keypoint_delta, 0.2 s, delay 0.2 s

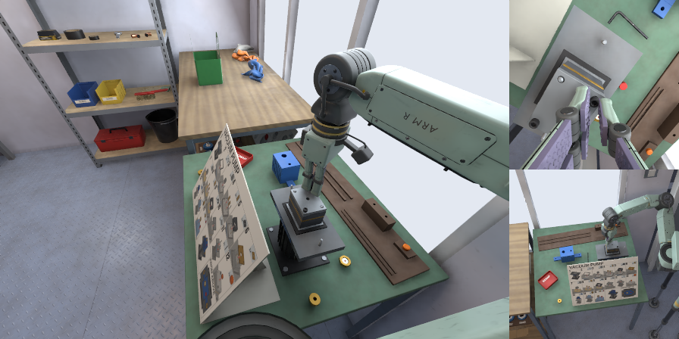R 139 355 342, 0 100 0, 68 0 73, 8. Base. Head 0 42. Camera 586, 0 67 74, 100 0 0

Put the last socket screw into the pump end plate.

R500500500489500489511500510 B500500500
